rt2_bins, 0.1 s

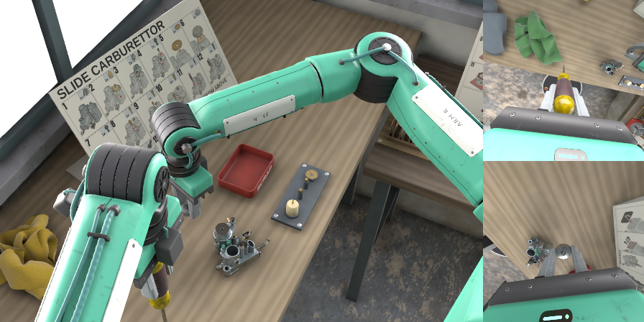R 643 -42 123, -1 0 -100, 99 -15 -1, 31. L 483 181 333, -5 -1 -100, 24 -97 0, 31. Base. Camera 139 433 1053, 40 -51 -76, -79 -61 -1

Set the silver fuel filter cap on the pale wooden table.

0 134 130 114 128 128 128 195 128 128 128 128 128 128 255 128 128 128
